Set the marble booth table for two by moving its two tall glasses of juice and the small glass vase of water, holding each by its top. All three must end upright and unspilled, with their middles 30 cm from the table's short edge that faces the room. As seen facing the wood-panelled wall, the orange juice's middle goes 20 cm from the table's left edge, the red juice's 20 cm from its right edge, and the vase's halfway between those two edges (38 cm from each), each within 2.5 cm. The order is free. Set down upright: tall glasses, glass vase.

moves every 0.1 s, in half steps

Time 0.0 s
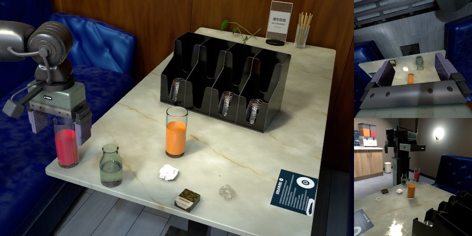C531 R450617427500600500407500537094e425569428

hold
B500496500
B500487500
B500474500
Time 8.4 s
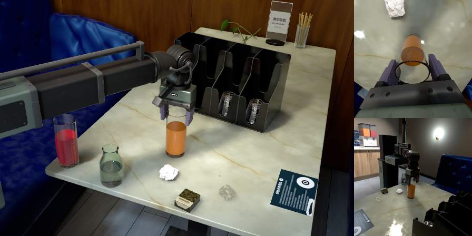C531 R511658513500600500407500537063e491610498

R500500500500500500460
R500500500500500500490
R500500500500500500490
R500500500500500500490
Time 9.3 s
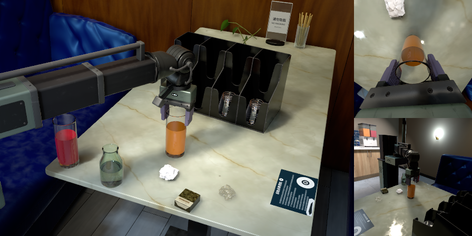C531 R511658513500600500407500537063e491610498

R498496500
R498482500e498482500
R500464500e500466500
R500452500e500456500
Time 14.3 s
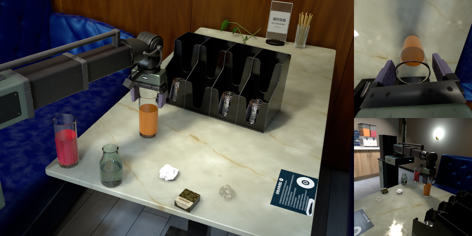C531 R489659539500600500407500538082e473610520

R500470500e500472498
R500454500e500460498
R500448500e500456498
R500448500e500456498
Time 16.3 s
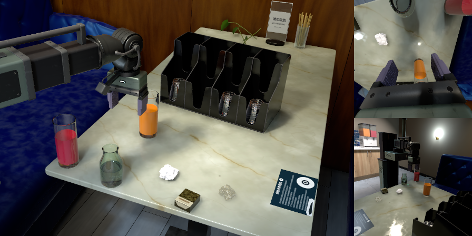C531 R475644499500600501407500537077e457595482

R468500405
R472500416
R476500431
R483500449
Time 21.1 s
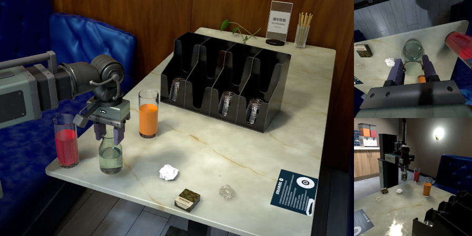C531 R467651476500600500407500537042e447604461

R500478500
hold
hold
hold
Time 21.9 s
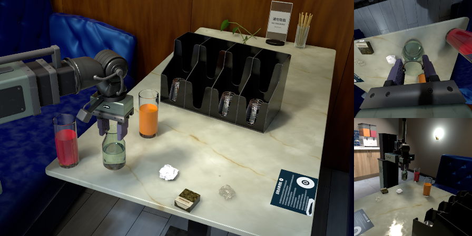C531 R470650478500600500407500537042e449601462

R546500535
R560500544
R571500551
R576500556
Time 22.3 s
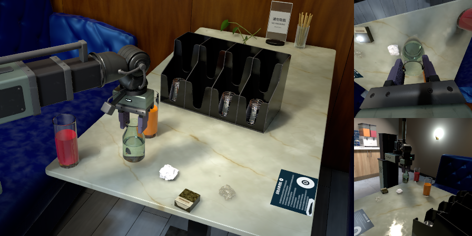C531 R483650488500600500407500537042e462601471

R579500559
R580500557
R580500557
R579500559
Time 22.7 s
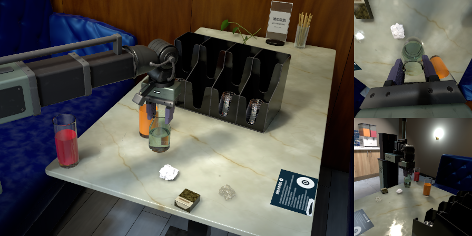C531 R501650501500600500407500537042e479601484

R579500559
R578500556
R578500556
R572500553
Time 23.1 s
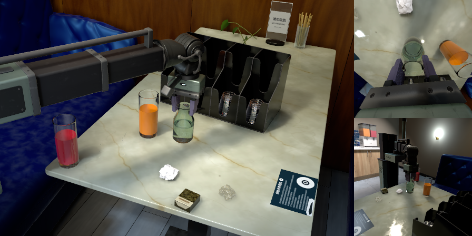C531 R518650514500600500407500537042e496601497

R565500547
R551500536
R541500530
R526500520
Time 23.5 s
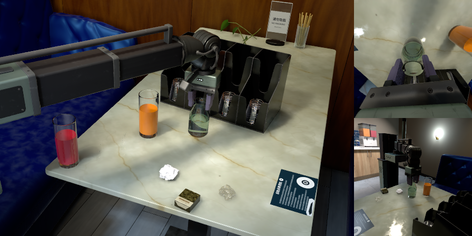C531 R529650521500600500407500537042e508601506

R516500512
hold
R502500500
hold
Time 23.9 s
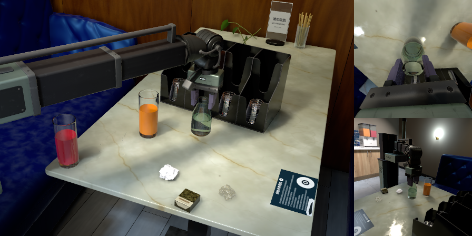C531 R530650522500600500407500537042e511601507

hold
hold
hold
R498500500
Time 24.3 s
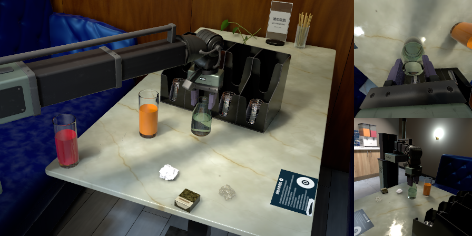C531 R530650522500600500407500537042e511601507

hold
hold
hold
R500504500e498506502
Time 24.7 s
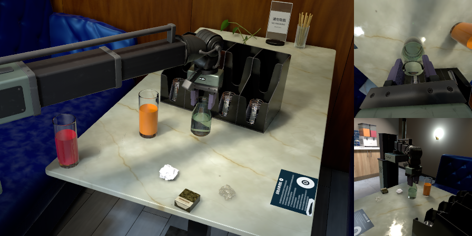C531 R530650522500600500407500537042e510601507

R500518500e498520502
R500534500e498534500
R500548500e498542500
R498552500e498544500
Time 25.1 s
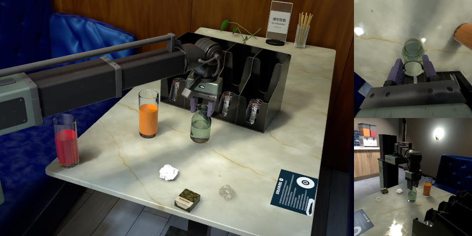C531 R530657522500600500407500537042e510607507

R498550500e498544500
R500540500e500542500
R500522500e500524500
Re500506500
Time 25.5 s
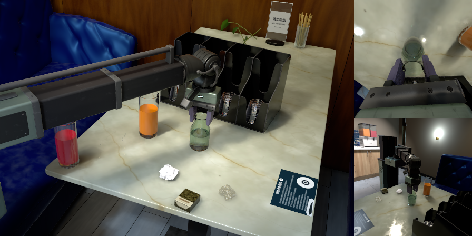C531 R530664522500600500407500537042e510615507

hold
hold
R500500500500500500522
hold
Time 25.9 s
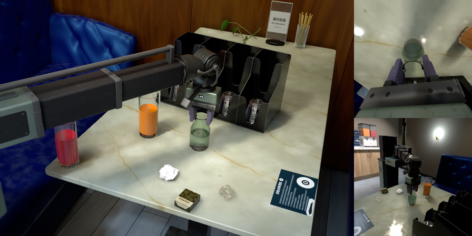C531 R530664522500600500407500537042e510615507

hold
hold
hold
hold
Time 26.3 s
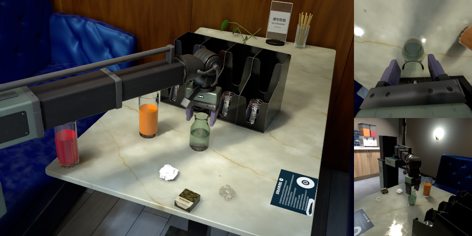C531 R530664522500600500407500537064e510615507

hold
hold
R500498500
R500488500e498488500
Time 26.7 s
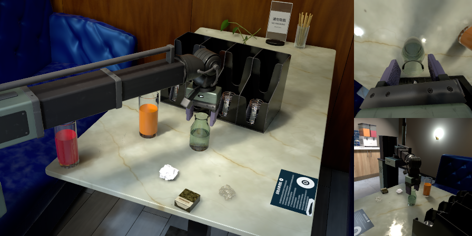C531 R530663522500600500407500537064e510615507

R500472500e498472500
R500456500e498460500
R500446500e498456500
R500442500e498456500
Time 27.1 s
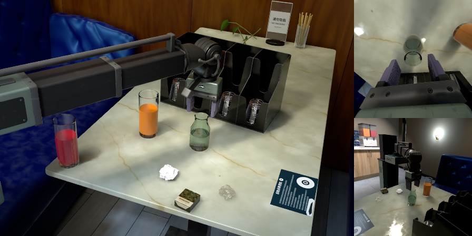C531 R530655522500600500407500537064e510607507

R500444500e498456500
R500444500e498456500
R500452500e498456500
R500466500e498466500
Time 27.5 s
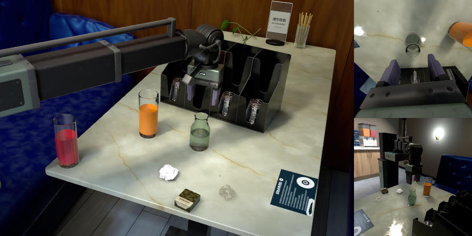C531 R530645522500600500407500537064e510597507

hold
hold
hold
hold
hold
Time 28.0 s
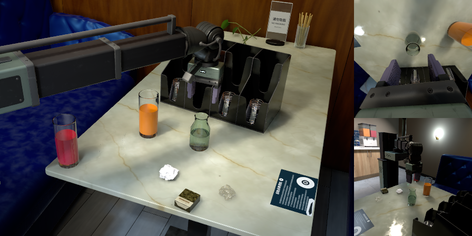C531 R530644522500600500407500537064e510595507

R485500495500500500530
R467500491
R444500484
R425500479
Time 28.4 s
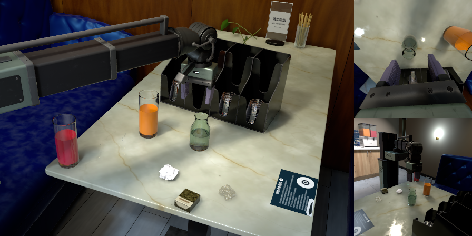C531 R523644520500600500407500537068e504595505

R409500476
R400500472
R396500471
R396500471500500500500
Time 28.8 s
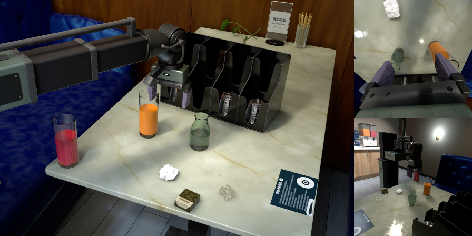C531 R502644514500600500407500537094e483595498

R398502471
R398500471
R398500471
R396500471
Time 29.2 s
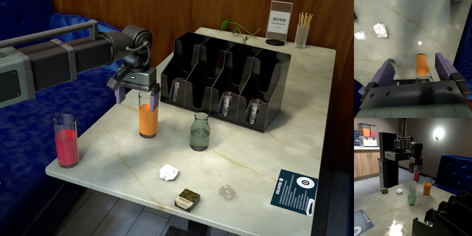C531 R479644508501600500407501537094e461595490

R396500471
R398500471
R398500471
R397500473
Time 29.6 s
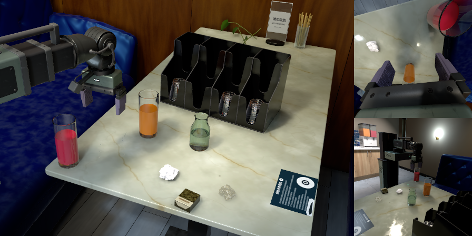C531 R456644501501600500407501537094e440595482

R405500475
R417500477
R434500481
R450500487
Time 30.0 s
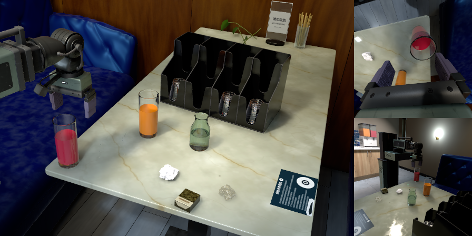C531 R438644496501600500407501537094e424595475

R467502493
R482500498
R492500500
hold
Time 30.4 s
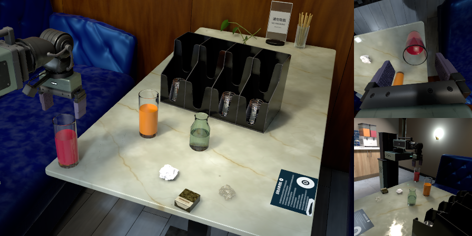C531 R433644495500600500407500537094e420595474

hold
hold
R500506500
R500518500e500518502
R500536500e500532502
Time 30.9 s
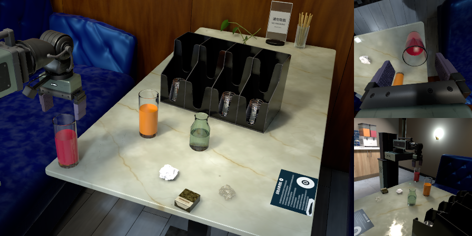C531 R433646495500600500407500537094e420597474

R500548500e500542502
R500552500e500546502
R500550500e500544502
R500540500e500540502
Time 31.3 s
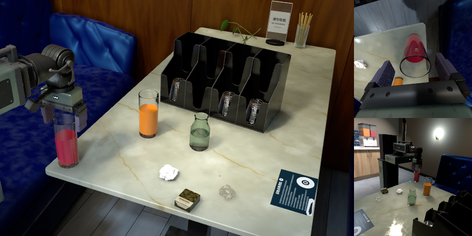C531 R433656495500600500407500537094e420607474

R500522500e500522502
hold
hold
R495498505
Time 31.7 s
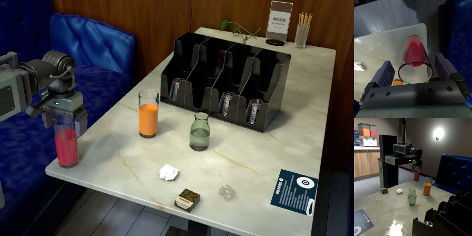C531 R433658495500600500407500537094e420610474

R490500508500500500460
R493500505500500500460
R498500502500500500460
R500500500
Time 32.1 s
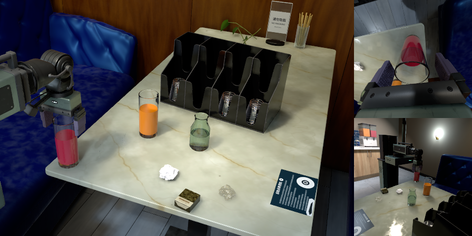C531 R432658496500600500407500537090e419610475

R500500500500500500460
R500500500500500500460
R500500500500500500460
R500500500500500500490
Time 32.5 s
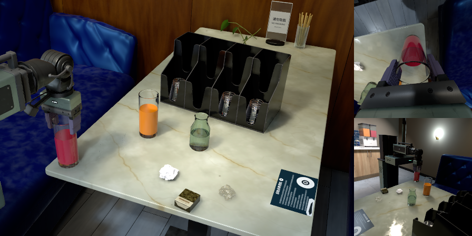C531 R432658496500600500407500537062e419610475

R500500500500500500490
R500500500500500500490
hold
hold
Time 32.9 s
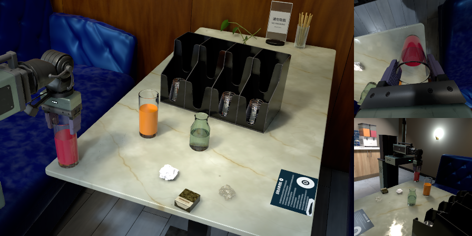C531 R432658496500600500407500537062e419610475

hold
hold
R500496500
R500482500e500482502
R500464500e500466502
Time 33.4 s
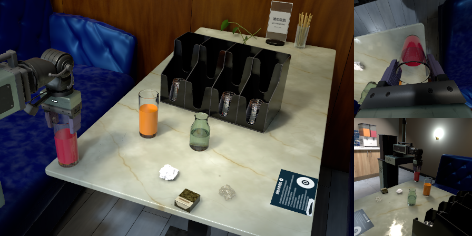C531 R432657496500600500407500537062e419608475

R500452500e500456502
R500446500e500456502
R500450500e500456502
R500460500e500462502
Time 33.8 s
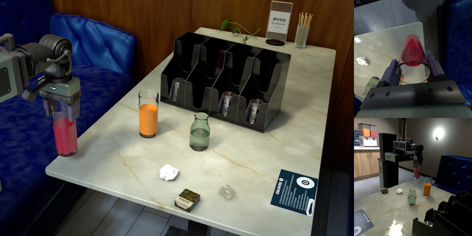C531 R432647496500600500407500537062e419598475

R498476500
hold
R500502500
hold
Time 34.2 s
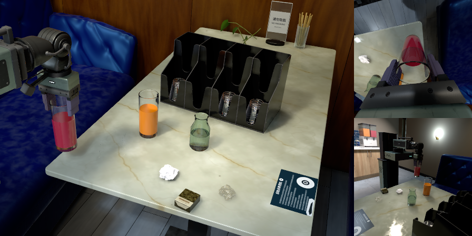C531 R432644496500600500407500537062e419595475

hold
R513500499
R527500500
R545500502
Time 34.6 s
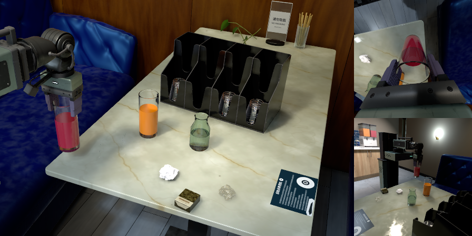C531 R434644496500600500407500537062e421595475

R561500503
R580500501
R592500502
R600500502
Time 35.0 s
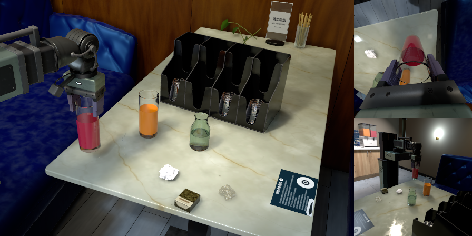C531 R451644497500600500407500537062e435595477

R604500501
R605500499
R605500499
R604500501
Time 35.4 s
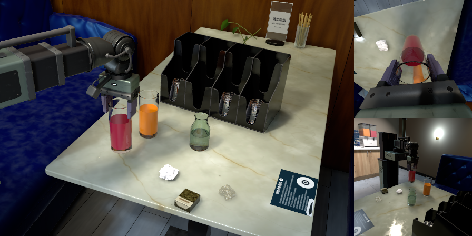C531 R474644497500600500407500537062e456595480

R604500501
R606500501
R607500499
R604500501
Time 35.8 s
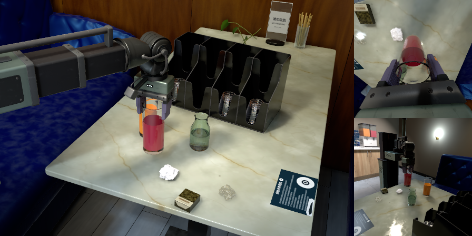C531 R497644497500600500407500537062e477595482

R604500503
R604500503
R604500503
R605500507
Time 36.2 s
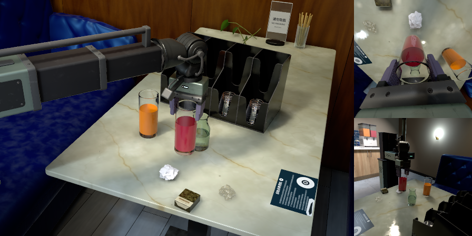C531 R520644497500600500407500537062e499595484

R605500509
R605500509
R602498510
R603500515
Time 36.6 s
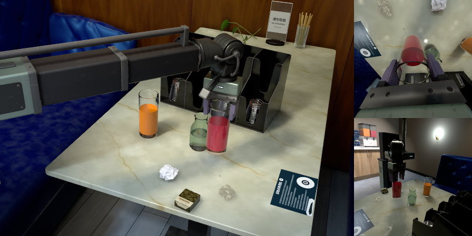C531 R543644499500600500407500537062e521595487

R601500516
R593500516
R582498516
R568498515
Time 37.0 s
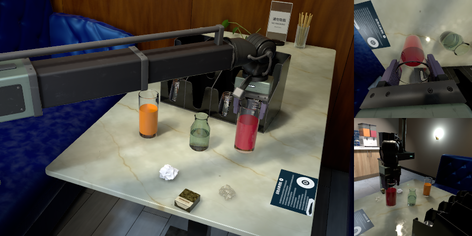C531 R564644503500600500407500537062e542595491

R552500514
R533500509
R519498506
hold
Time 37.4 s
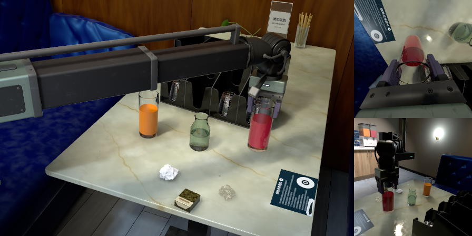C531 R572644505500600500407500537062e550595494

hold
R500500500
R500500500
hold
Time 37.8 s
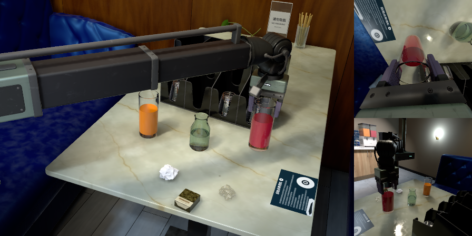C531 R573644505500600500407500537062e550595494

R498510500e500514502
R500526500e500530502
R500542500e502538502
R500550500e500544502
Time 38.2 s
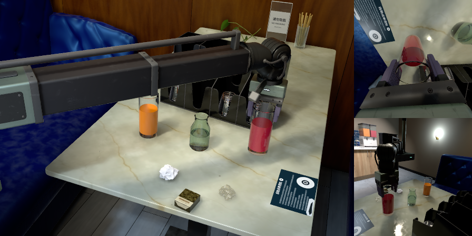C531 R573649505500600500407500537062e550600494

R498552500e500544502
R498546500e500544502
R500532500e502536502
Re502516502
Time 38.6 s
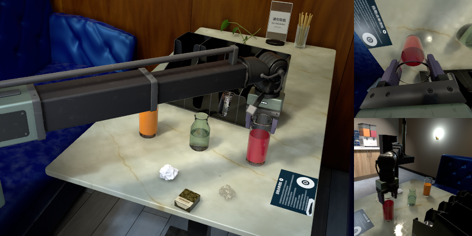C531 R573658505500600500407500537062e550610494

hold
hold
hold
R498502500500502500532
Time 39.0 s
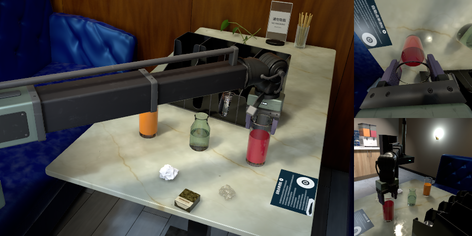C531 R573658505500600500407500537062e550610494

hold
R500502500
hold
hold
